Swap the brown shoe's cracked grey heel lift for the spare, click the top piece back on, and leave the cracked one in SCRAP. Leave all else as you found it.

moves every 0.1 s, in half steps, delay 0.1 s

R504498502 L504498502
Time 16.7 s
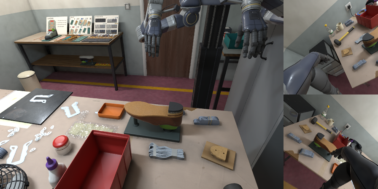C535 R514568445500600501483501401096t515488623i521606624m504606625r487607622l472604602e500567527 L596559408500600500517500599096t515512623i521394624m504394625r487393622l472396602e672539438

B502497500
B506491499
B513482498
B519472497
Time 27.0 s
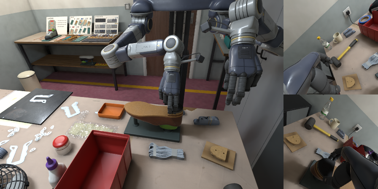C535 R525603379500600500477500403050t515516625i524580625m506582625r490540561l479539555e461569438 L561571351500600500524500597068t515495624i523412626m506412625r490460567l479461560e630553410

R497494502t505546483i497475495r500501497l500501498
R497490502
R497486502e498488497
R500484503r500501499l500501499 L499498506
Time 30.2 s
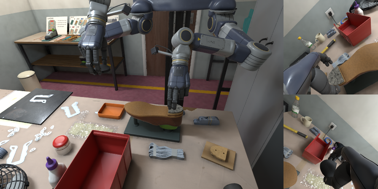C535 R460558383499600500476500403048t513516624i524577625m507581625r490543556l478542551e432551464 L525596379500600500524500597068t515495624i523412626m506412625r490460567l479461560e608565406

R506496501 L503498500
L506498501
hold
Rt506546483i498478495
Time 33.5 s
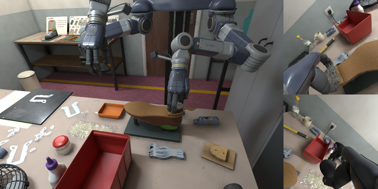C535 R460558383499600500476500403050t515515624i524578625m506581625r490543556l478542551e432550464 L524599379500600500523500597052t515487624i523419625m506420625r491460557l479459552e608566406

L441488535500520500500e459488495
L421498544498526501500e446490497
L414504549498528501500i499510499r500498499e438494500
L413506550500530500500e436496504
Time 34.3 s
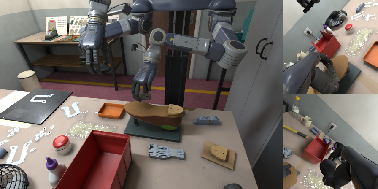C535 R460558383499600500476500403050t515515624i524578625m506581625r490543556l478542551e432550464 L492598397501600500557499582052t515487624i524419625m506420625r490457556l478458551e584562407

L414504549500528500500e435498522
L416504551500530500500e434492525
L416504551498530501500
L416506548500530503500
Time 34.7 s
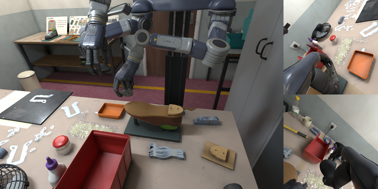C535 R460558383499600500476500403050t515515624i524578625m506581625r490543556l478542551e432550464 L470599409501600500576499565052t515487624i524419625m506420625r490457556l478458551e565560413

L427514542500530503500
L441528535500530503500
L461556525500530503500
L479580515500530503500e492536516
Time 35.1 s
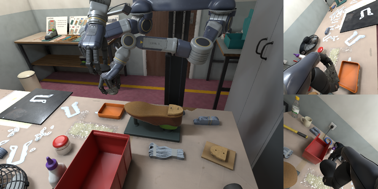C535 R460558383499600500476500403050t515515624i524578625m506581625r490543556l478542551e432550464 L456603416501600500587500549052t515487624i524419625m506420625r490457556l478458551e557561419

L493584505500526500500e501536512
L502572499500522500500e504534509
L506556501500514503500e503528505
L504538502e503520505
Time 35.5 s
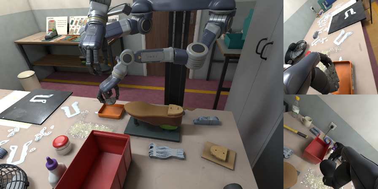C535 R460558383499600500476500403050t515515624i524578625m506581625r490543556l478542551e432550463 L452620418501600500595499530052t515487624i524419625m506420625r490457556l478458551e556569422

L504518502500500500500
L504504502
hold
hold
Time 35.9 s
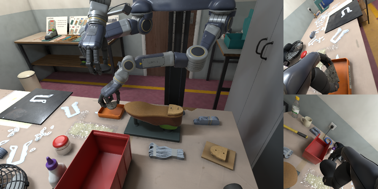C535 R460558383499600500476500403050t515515624i524578625m506581625r490543556l478542551e432550463 L452625418500600500596500528052t515487624i524419625m506420625r490457556l478458551e556571422

L503506500
L503514500
L502522503
L502526503500498503500
L502530503
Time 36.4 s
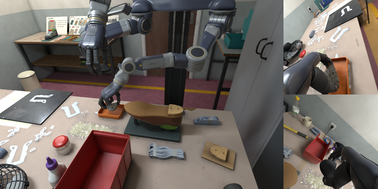C535 R460558383499600500476500403050t515515624i524578625m506581625r490543556l478542551e432550463 L452628418500600500596500528052t515487624i524419625m506420625r490457556l478458551e556573423

L501528502500498500500
L501522502500498500500
L504518502t501484498i499508500m500508499
Rt499521496m501488498 Lt500495500i500503500m500503500
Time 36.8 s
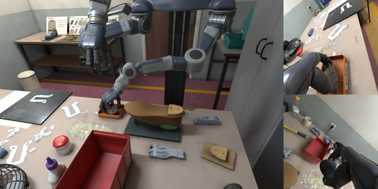C535 R460558383499600500476500403050t515515624i524578625m506581625r490543556l478542551e432550463 L452635418500600500595500530052t515487624i524419625m506420625r490457556l478458551e556576425

Lt500501500i500499500m500499500
Lt500502500i500498500m500498500
Lt500503500i500497500m500497500
Lt500503500i500497500m500497500
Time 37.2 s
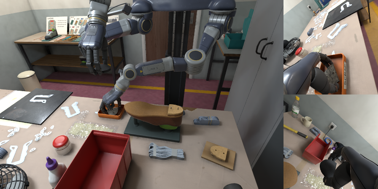C535 R460558383499600500476500403050t514515624i524578625m507582626r490543556l478542551e432550463 L452636418500600500595500530056t515489624i524417625m506418626r490457556l478458551e556576425

Lt500503500r500500501l500500501
Rt502521496m499487497 Lt500501500i500499500r500502504l500500503
Lr500501503l500501503
Lr500502506l501502505
